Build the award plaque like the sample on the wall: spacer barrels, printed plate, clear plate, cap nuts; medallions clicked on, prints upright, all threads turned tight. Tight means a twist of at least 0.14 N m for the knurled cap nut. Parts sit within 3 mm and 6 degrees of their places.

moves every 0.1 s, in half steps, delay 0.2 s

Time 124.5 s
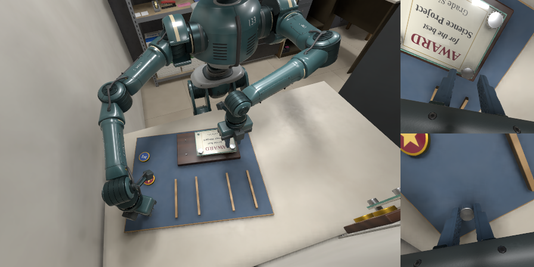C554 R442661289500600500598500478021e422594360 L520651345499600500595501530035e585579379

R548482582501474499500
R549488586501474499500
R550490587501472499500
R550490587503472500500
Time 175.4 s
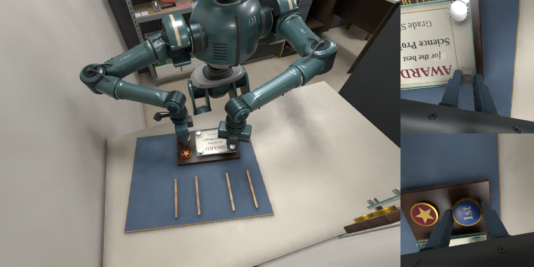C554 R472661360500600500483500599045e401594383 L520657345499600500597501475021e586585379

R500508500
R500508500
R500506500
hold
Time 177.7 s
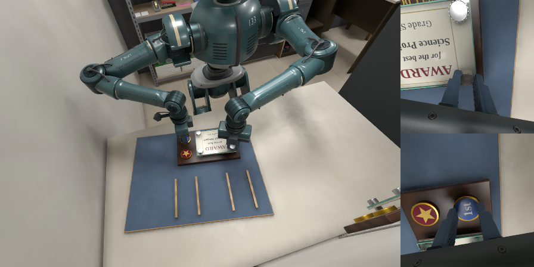C554 R472660360500600500483500599032e401594383 L520657345499600500597501475021e586585379

R500510500
R500516500
R500520500e503496494
R500528500e504498493
R500534500e504510496
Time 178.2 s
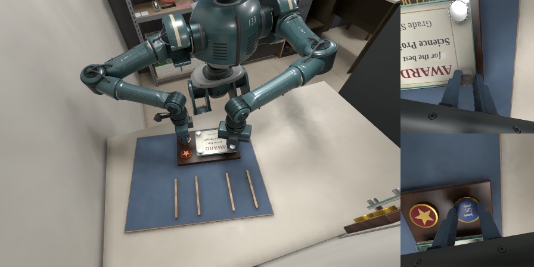C554 R472661360500600500483500599032e401594383 L520657345499600500597501475021e585585379

R500540500
hold
R500538500
R500520500
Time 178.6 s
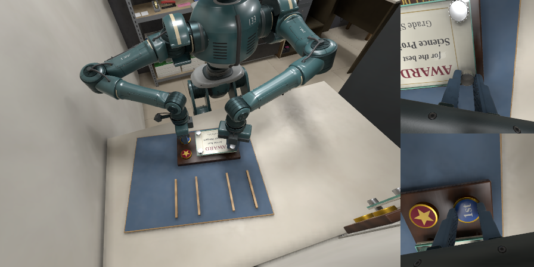C554 R472662360500600499483501599032e401594383 L520657345499600499597501475021e585585379

R500502500
R500496500
R500492500500500500521
R500492500
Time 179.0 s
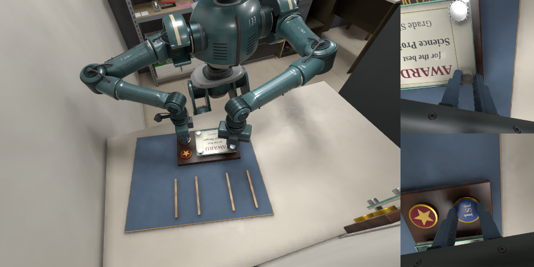C554 R472661360500600500483500599032e401594383 L520657345499600500597501475021e586585379

R501496499
hold
hold
R500502500
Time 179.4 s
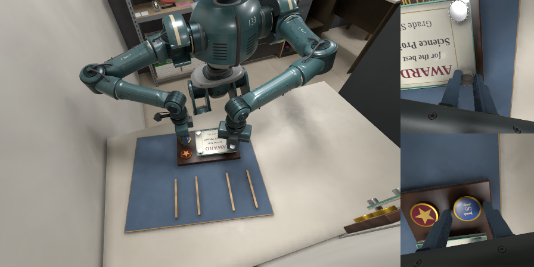C554 R472660360500600500483500599053e401594383 L520657345499600500597501475021e586585379

R500504500
R500512500
R500520500
hold
R500504500
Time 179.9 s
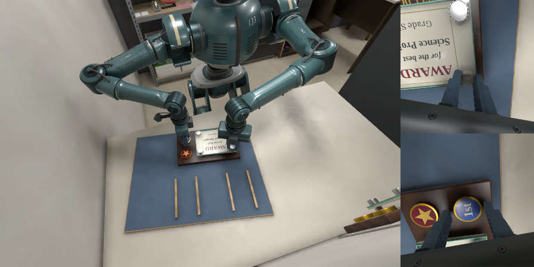C554 R472661360500600500483500599053e401594382 L520657345499600500597501475021e586585379

hold
R500500500500500500460
R500500500500500500460
R500500500500500500460
R500500500499500499460
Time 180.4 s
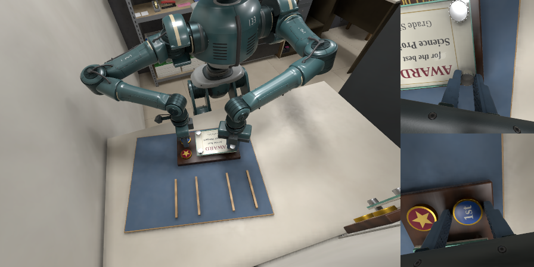C554 R472663360500600500483500599048e401594382 L520657345499600500597501475021e586585379

R500500500499500499490
R500500500500500500490
R500500500499500501490
hold
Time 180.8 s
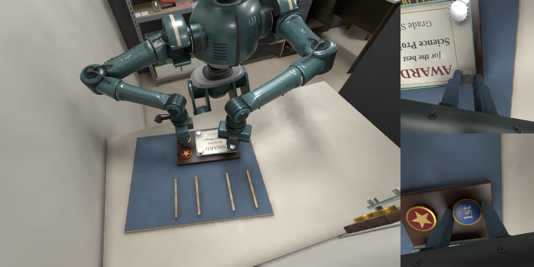C554 R472663360500600500483500599045e401594383 L520657345499600500597501475021e586585379

hold
R500496500
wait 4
R501496499499500499510 L500500500500500500512
R501496499499500499508
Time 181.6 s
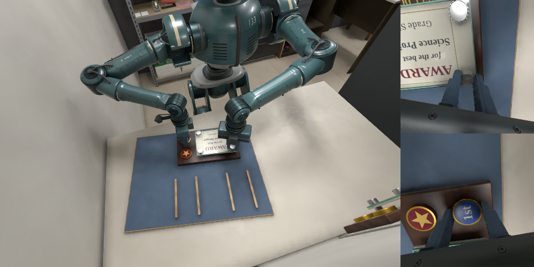C554 R472663360500600500483500599045e401594382 L520657345499600500597501475021e586585379

hold
hold
hold
hold
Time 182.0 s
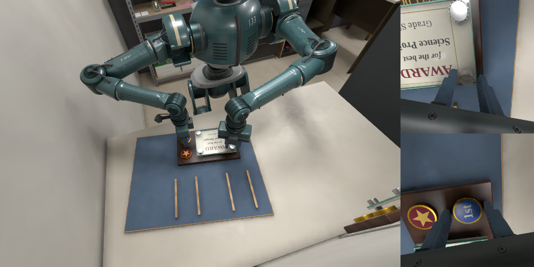C554 R472663360500600500483500599053e401594383 L520657345499600500597501475033e586585379

R499492501 L500492500
R499476501 L500474500
R500462500 L511462509500500500523
R500452500 L528458523
R489450488501500501503 L547460538
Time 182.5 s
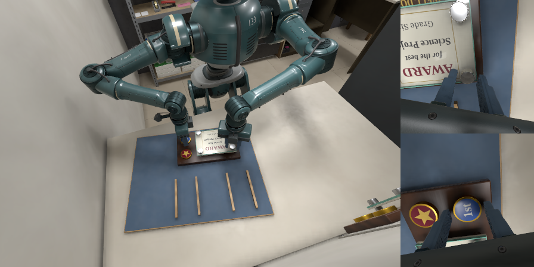C554 R472659360500600500483500599053e401593383 L520653345499600500597501475033e587582379

R471454467 L560464548
R455460447 L565470554e574464529
R442466434 L568470554e573468533
R435470426 L558474547
